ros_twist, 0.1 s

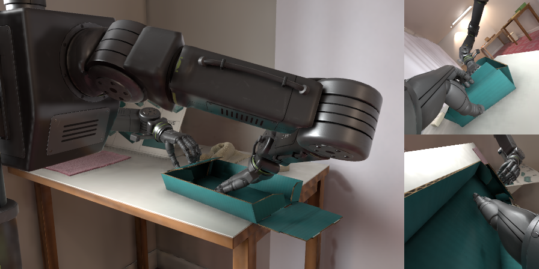R 420 -223 727, 11 2 -99, 26 97 5, 25, tips 46 87 62, 22 121 81, 4 129 85, -15 122 82, -33 103 71. L 467 -20 796, -11 -51 -86, 19 83 -52, 51, tips 12 -7 104, 18 -71 106, 4 -70 105, -11 -72 102, -24 -74 92. Base. Camera -332 -597 1082, 82 53 -20, 54 -84 -1

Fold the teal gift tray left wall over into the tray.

right_twist: {linear: {x: 0.000, y: 0.000, z: 0.000}, angular: {x: 0.00, y: 0.00, z: 0.00}}
right_gripper: {position: 0.010}
right_thumb: {thumb_x: 0.000, thumb_y: 0.000, thumb_z: 0.000}
right_index: {index_x: 0.000, index_y: 0.000, index_z: 0.000}
right_middle: {middle_x: 0.000, middle_y: 0.000, middle_z: 0.000}
right_ring: {ring_x: 0.000, ring_y: 0.000, ring_z: 0.000}
right_little: {little_x: 0.000, little_y: 0.000, little_z: 0.000}
left_twist: {linear: {x: -0.008, y: -0.011, z: 0.014}, angular: {x: 0.00, y: 0.00, z: 0.00}}
left_gripper: {position: 0.050}
left_thumb: {thumb_x: 0.000, thumb_y: 0.000, thumb_z: 0.000}
left_index: {index_x: 0.000, index_y: -0.013, index_z: -0.005}
left_middle: {middle_x: -0.001, middle_y: -0.018, middle_z: 0.004}
left_ring: {ring_x: 0.000, ring_y: 0.000, ring_z: 0.000}
left_little: {little_x: 0.008, little_y: 0.012, little_z: 0.000}
cmd_vel: {linear: {x: 0.000, y: 0.000}, angular: {z: 0.00}}
